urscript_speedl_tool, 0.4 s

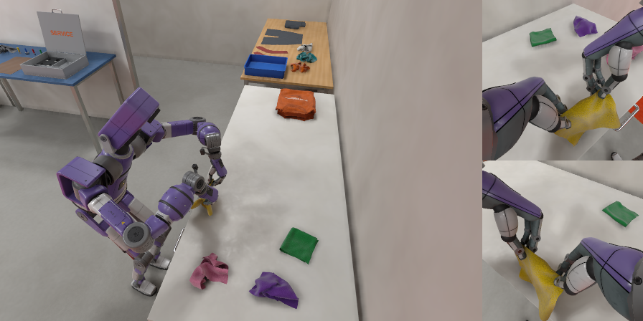R -151 1015 894, -37 86 36, 93 37 6, 0, tips 19 41 123, 23 56 126, 5 54 125, -13 48 122. L -130 1015 986, -47 87 -15, -82 -36 44, 0, tips 16 -38 126, 22 -53 126, 4 -50 127, -13 -47 122. Base. Camera 1956, 1 66 75, 100 -2 0

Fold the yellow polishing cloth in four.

speedl(in_tool([-0.037, 0.094, 0.046, 0.07, 0.01, 0.00]), a=5) # right
rq_move(255) # right
set_thumb([0.000, 0.000, 0.000]) # right
set_index([0.000, 0.000, 0.000]) # right
set_middle([0.000, 0.000, 0.000]) # right
set_ring([0.000, 0.000, 0.000]) # right
speedl(in_tool([-0.040, -0.092, 0.047, -0.07, 0.01, 0.00]), a=5) # left
rq_move(255) # left
set_thumb([0.000, 0.000, 0.000]) # left
set_index([0.000, 0.000, 0.000]) # left
set_middle([0.000, 0.000, 0.000]) # left
set_ring([0.000, 0.000, 0.000]) # left
set_base([0.000, 0.000, 0.000])
